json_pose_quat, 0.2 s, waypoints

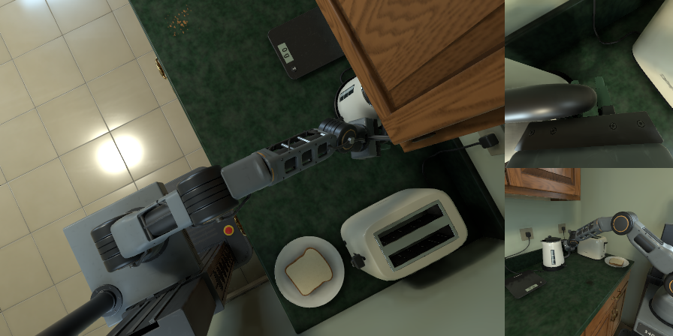R -10 -700 1042, -33 -69 -64, -92 39 4, 23. Camera 15 -327 2027, 7 -4 -100, -45 -89 0
{"arm": {"position": [-0.010, -0.700, 1.042], "rotation": [0.364, 0.508, -0.750, 0.217], "gripper": 0.023}}

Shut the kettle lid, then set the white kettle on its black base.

{"arm": {"position": [-0.009, -0.701, 1.042], "rotation": [0.371, 0.510, -0.747, 0.212], "gripper": 0.050}}
